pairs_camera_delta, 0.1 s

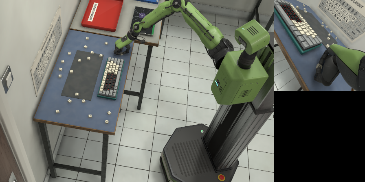R -98 -231 2095, -11 58 81, -95 18 -25, 5, tips 18 32 106, 19 60 108, 6 44 71, -10 40 63. Base. Camera 1517, 10 -61 -79

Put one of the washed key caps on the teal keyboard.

position x=+0 y=+0 z=+0 grip=-5 thumb thumb_x=+0 thumb_y=+3 thumb_z=-2 index index_x=+1 index_y=-7 index_z=-3 middle middle_x=+0 middle_y=+0 middle_z=-2 ring ring_x=+0 ring_y=+0 ring_z=-2 | base forward=+0 left=+0 turn_left=+0.0
